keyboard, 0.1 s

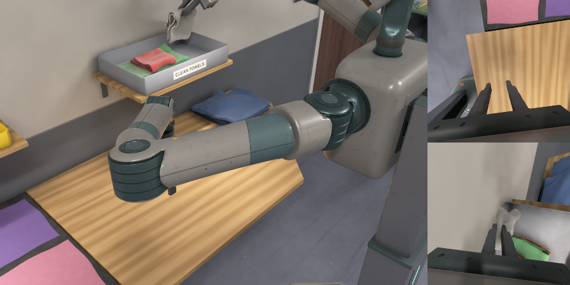R -116 483 1621, -54 67 51, 49 74 -46, 13. L -141 802 958, 0 100 0, -73 0 68, 43. Base. Camera 1015, 0 56 83, 100 0 0

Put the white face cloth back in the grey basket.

R> a3 f3 w3 j1 x2
